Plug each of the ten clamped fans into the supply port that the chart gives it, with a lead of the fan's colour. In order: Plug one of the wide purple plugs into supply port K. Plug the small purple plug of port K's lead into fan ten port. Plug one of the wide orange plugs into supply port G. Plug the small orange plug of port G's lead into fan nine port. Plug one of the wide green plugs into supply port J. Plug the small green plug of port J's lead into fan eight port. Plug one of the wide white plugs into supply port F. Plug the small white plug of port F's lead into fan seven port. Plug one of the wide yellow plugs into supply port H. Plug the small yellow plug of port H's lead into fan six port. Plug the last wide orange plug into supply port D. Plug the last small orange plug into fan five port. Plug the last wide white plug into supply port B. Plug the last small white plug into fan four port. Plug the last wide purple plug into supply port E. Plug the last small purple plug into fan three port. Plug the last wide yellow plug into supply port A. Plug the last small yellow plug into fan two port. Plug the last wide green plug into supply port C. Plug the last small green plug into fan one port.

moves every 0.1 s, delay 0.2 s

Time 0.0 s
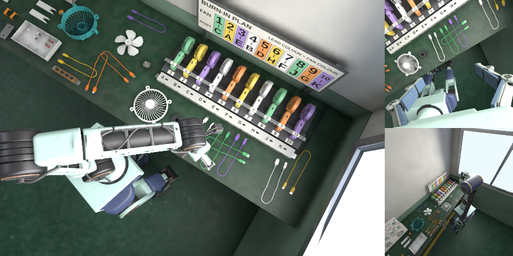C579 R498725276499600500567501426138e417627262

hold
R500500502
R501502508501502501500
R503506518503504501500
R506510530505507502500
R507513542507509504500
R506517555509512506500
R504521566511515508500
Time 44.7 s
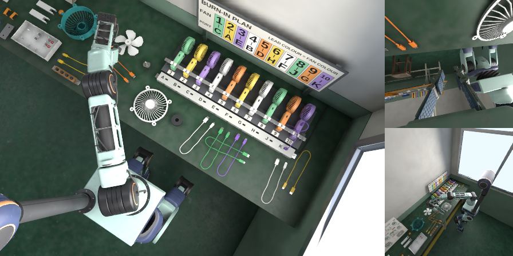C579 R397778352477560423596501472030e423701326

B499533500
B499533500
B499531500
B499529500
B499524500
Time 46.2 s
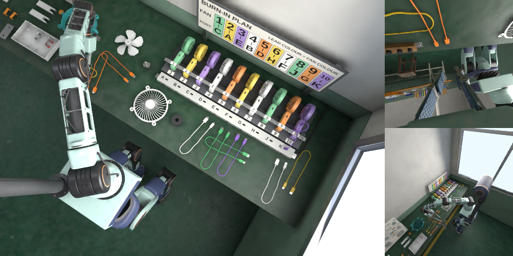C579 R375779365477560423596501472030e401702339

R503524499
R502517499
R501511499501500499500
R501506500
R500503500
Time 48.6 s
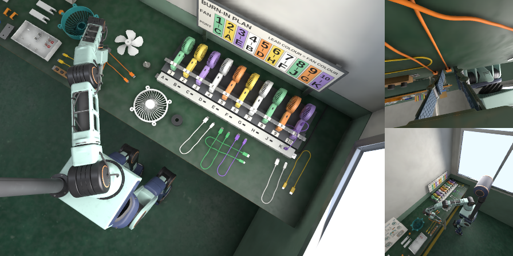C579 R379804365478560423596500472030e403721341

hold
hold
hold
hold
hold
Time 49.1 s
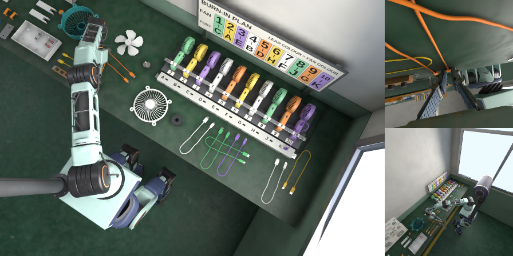C579 R379804365478560423596500472015e403721341

R500492500
R500477501
R501461502503497500500
R502451504507493500500
R504444509513488500500
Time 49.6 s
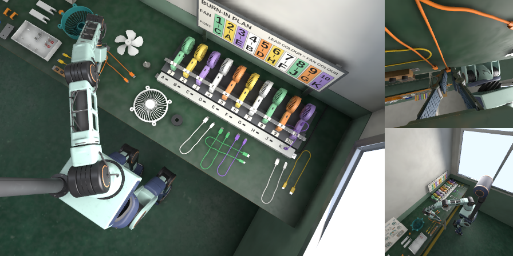C579 R379795365479561424596500473014e402711341

R506440513519481501500
R508436517524476503500
R508436518525475505500
R508436518525476507500e500432459
R507435518525476510500e507438456
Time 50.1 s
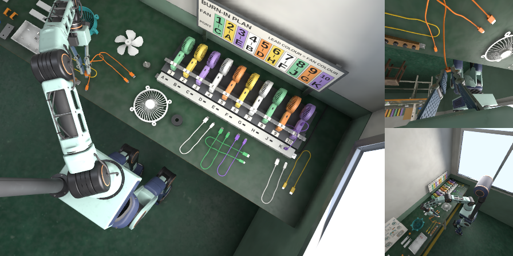C579 R382763372497585447599509510014e398672328

R507435518523477513500
R507436518521478515500
R507436518519479517500
R506435518518479519500
R506436518516479521500
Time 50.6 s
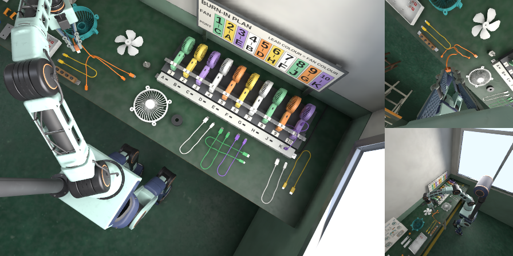C579 R386728382488598485581519555014e407646306

R506435518513479523500
R505440516510481522500
R504448514507484520500
R503459511505487517500
R503473507503491512500
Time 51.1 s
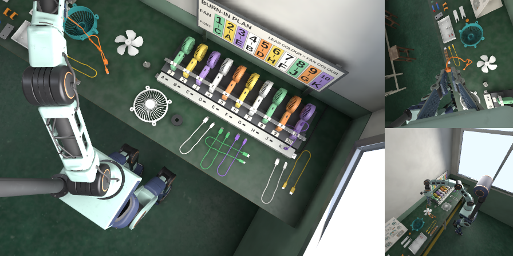C579 R389694391453588497547527584014e421645306

R501485504501495508500
R500495501
hold
hold
hold
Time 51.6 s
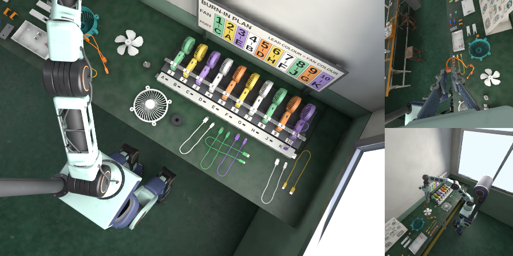C579 R390686393443582495536530589014e425650311

hold
hold
hold
hold
hold
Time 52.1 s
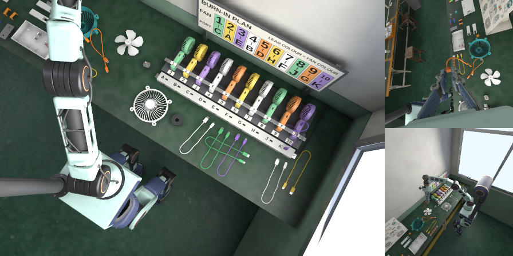C579 R390686393443582495536530588014e425650311

hold
hold
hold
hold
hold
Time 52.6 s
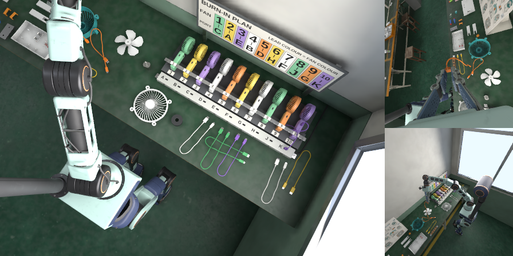C579 R390686393443582495536530588014e425650311

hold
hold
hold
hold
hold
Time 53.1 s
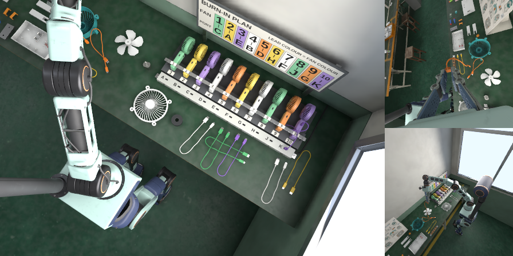C579 R390686393443582495536530588014e425650311

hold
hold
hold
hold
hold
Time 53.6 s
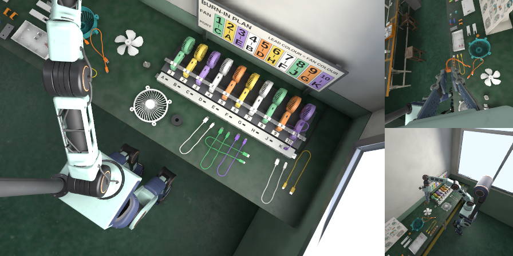C579 R390686393443582495536530588014e425650311

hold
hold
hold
R508502495501501500500
R517505488503502500500
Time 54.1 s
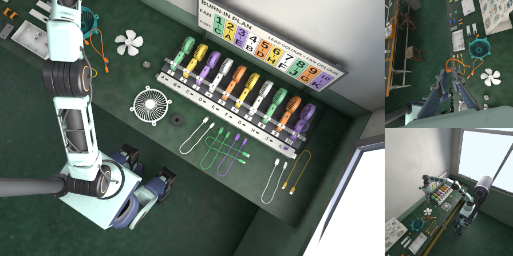C579 R390686393443582495536530588014e425650311

R526506482504503501500
R531507478505503501500
R538509474505503500500
R544509469504503500500e502481463
R551509464504503500500
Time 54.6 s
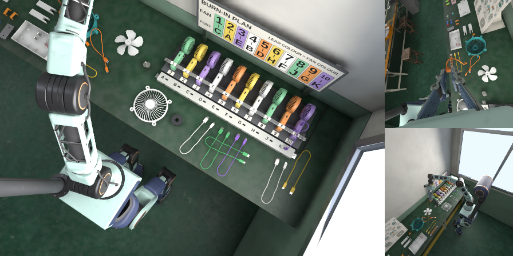C579 R404690383441581505540524589014e429638293

R556509461504503500500
R558509460504503500500
R557509460504502500500
R555510461504502500500
R554510462504502500500
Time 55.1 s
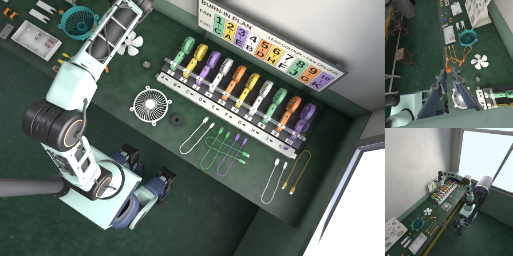C579 R433695363441579516545516588014e431631275

R554509462504503500500
R553509463504503500500
R553510463504502500500
R553510463504502500500
R552510464504503500500
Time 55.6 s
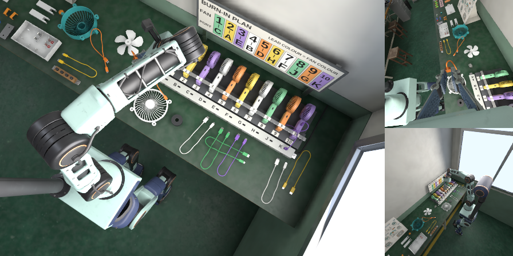C579 R462700342441576527550508586014e436631269

R548509466504503500500
R544509469504502499500
R540507473503502499500
R533505477502501500500
R529504480501501500500
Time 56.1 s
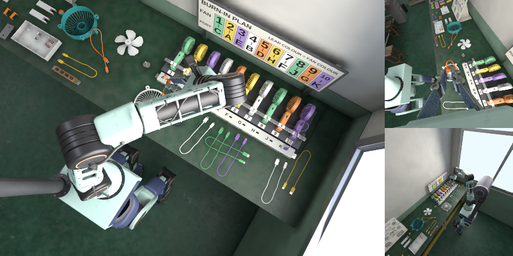C579 R488705324443574536554501584014e447634269

R524502483
R519500486
R513500490
R509501494
R505500497
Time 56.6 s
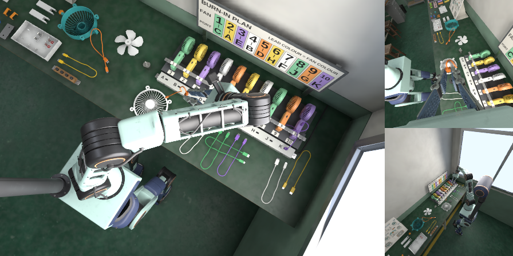C579 R500706316443573537555500584014e455638269

hold
hold
hold
hold
hold
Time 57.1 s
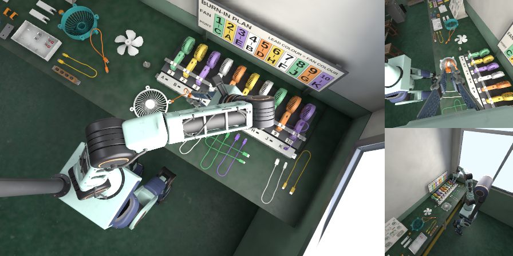C579 R501706315443573537555500584014e456639269

hold
hold
hold
hold
hold
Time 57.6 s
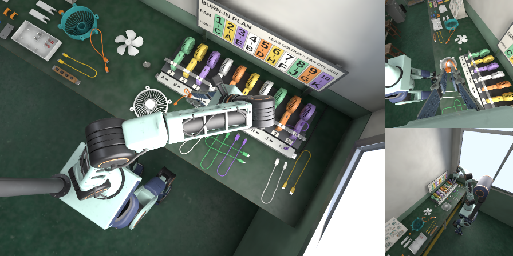C579 R501706315443573537555500584014e456639269

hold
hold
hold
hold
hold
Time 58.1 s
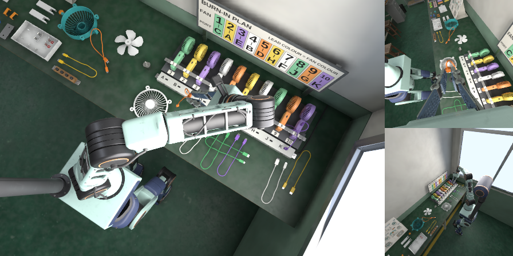C579 R501706315443573537555500584014e456639269

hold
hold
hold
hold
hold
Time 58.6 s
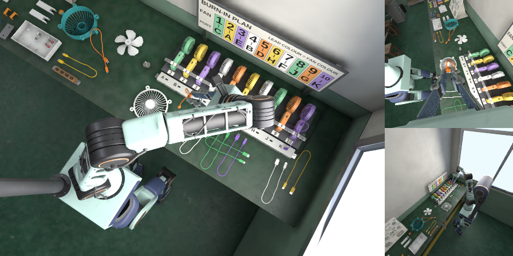C579 R501706315443573537555500584014e456639269

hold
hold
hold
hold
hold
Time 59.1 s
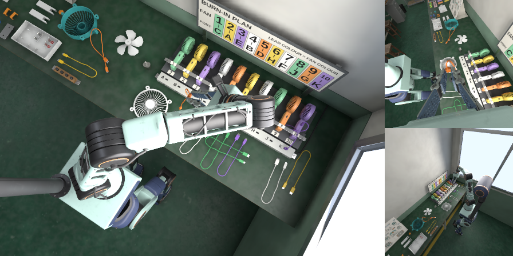C579 R501706315443573537555500584014e456639269

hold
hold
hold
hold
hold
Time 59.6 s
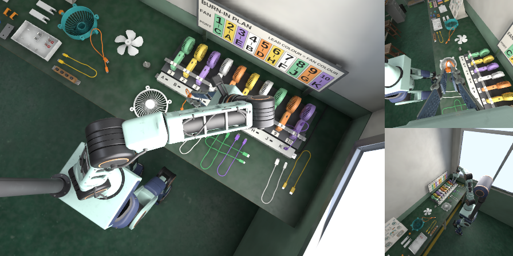C579 R501706315443573537555500584014e456639269

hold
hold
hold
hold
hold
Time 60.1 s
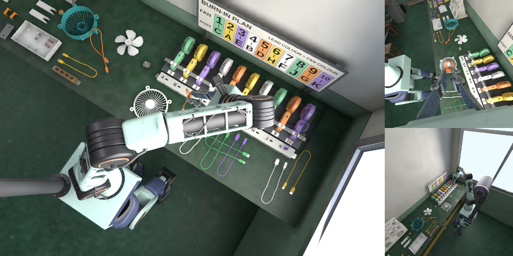C579 R501706315443573537555500584014e456639269

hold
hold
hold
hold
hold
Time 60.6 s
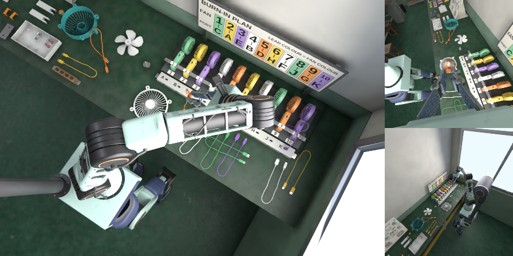C579 R501706315443573537555500584014e456639269

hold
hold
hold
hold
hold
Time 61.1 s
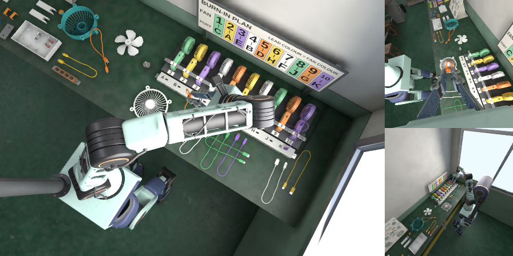C579 R501706315443573537555500584014e456639269

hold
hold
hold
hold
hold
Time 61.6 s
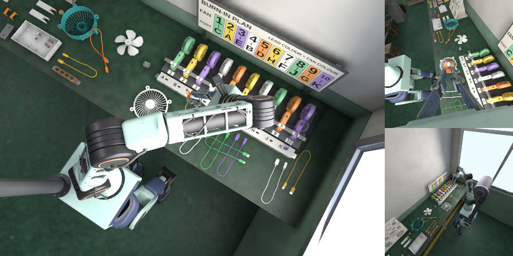C579 R501706315443573537555500584014e456639269

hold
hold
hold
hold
R506513496500501499500
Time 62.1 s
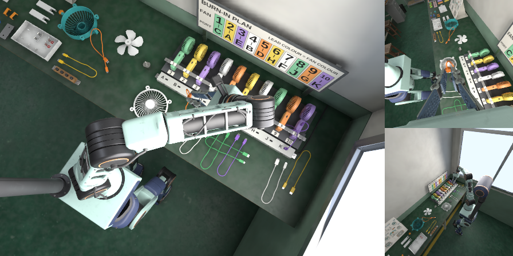C579 R501706315443573537555500584014e456639269

R511527492499502498500
R510539493499503497500
R509546496498505496500e505504506
R519546494499510496500
R534540489501515496500
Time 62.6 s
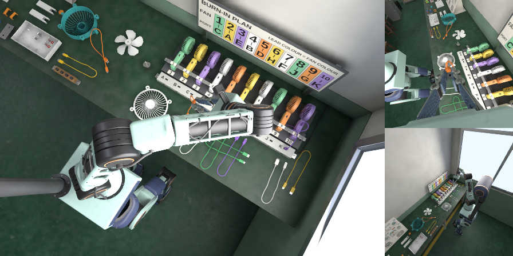C579 R505721313448576539559500581014e460640270

R544535483503518496500
R547533482503519496500
R547532484503520496500
R545532485503520496500
R543534487502523496500
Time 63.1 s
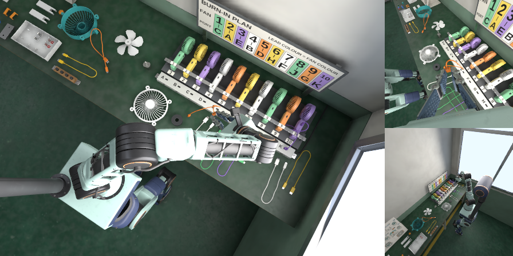C579 R527741305466576555581493559014e471648267

R540536491501526497500
R534537498500530499500e508507503
R528539504500533501500
R521539510500534503500
R517539511500536504500
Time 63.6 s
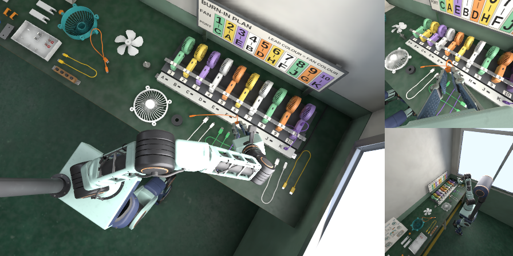C579 R546761302498576565599491513014e479654266

R515538513500536504500
R513536513501534504500
R510534509501527503500
R506532506501518502500
R503524504501509501500
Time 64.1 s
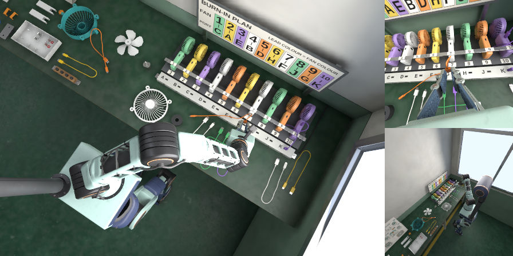C579 R554782307530577557589499454014e481657271

R501517503500504500500
R500510501
R500506501
R500503500
R500502500
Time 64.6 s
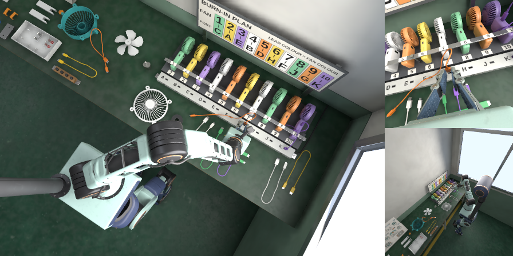C579 R555791308535577554585499447014e484662272

hold
hold
hold
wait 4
R500504500501500500500
R500508499502500500500
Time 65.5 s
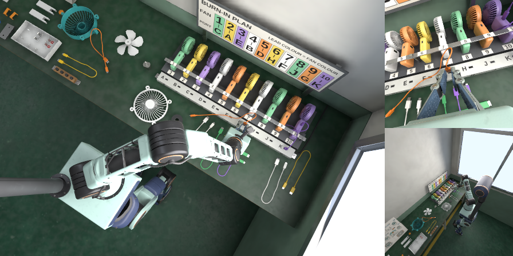C579 R555791308535577554585499447014e484663272

R501508501
R502505503
R501504502
R499504500
R499507500
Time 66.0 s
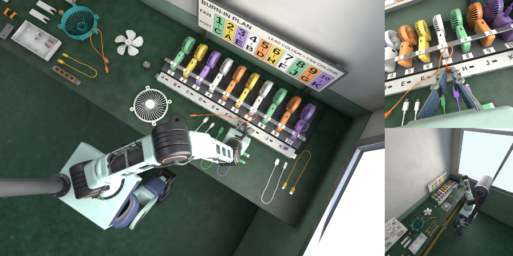C579 R555794309535576555585500447015e487665272

R499510500
R499512500
R499514500
R499513500
R499509500
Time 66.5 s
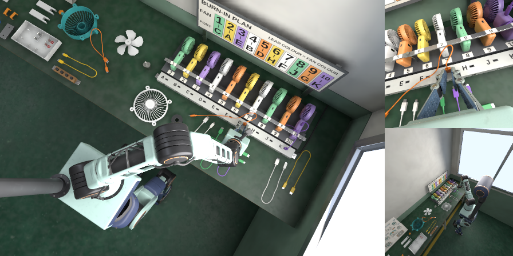C579 R555797309535575556585500447015e488667272

R499504500
R499499500
R499498500
hold
hold
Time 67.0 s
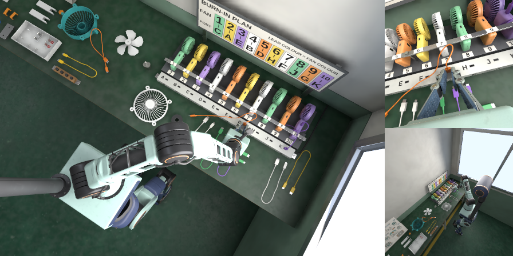C579 R555797309535576555585500447014e487667273

R499498500500500500534
hold
hold
hold
hold
hold
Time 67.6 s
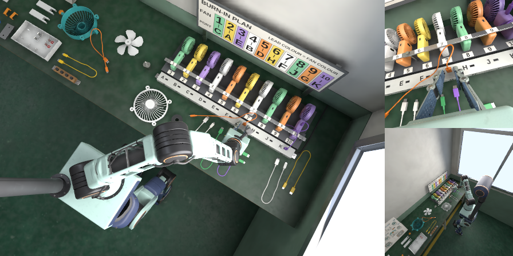C579 R555796309535576555585500447043e487666273

R498493497
R495480491
R487469489500504504500
R477467490499511511500
R470477497499517518500
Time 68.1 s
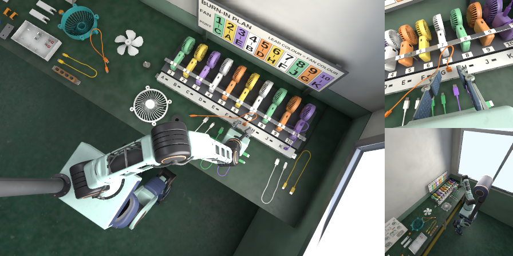C579 R553790306535576555584501446049e482659271

R465488505500522524500
R463498510501523527500
R462500512502522528500e484495522
R462501514500519528500
R462501517496515529500
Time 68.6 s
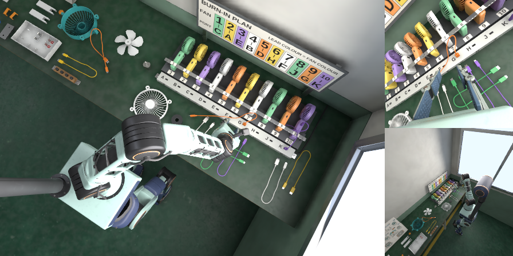C579 R536782307521587545554528421049e469649277

R464501519491510530500
R468501519486506531500
R471502519482503531500
R473502519480502532500
R475501518480502533500
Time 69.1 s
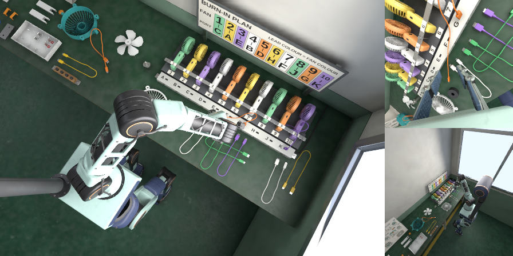C579 R517781316481593530517534407049e468657294

R476500518481504534500
R477506516484505532500
R481517512488505527500
R487522506493504518500e521553504
R493521501497503509500
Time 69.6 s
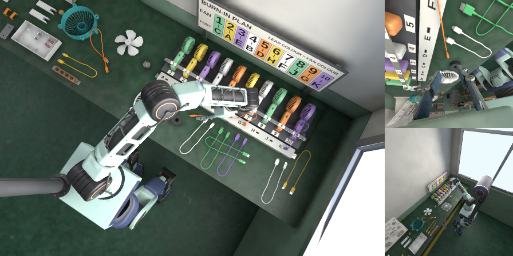C579 R505783326432573504499505400049e482688305

R497515499
R500509499
R501505500
hold
hold
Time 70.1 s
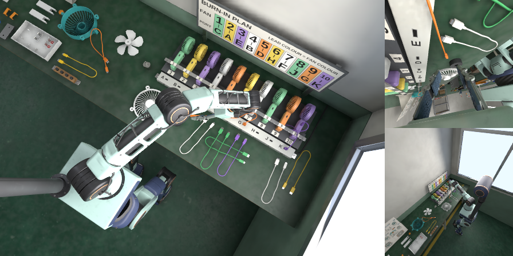C579 R502791326423564503496500400049e485697305

hold
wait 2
R498513499500498495481
R496525498500496491500
R497525498500497493500
R500518499500499497500
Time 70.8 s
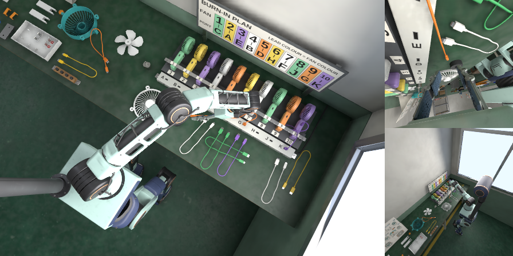C579 R502795326427568502497500400042e483696307

R500512499
R500507501
hold
hold
hold
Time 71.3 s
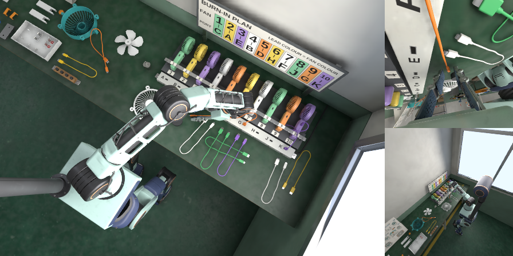C579 R501802326430571501499500400030e483699308

hold
hold
R500500500500500500470
hold
hold
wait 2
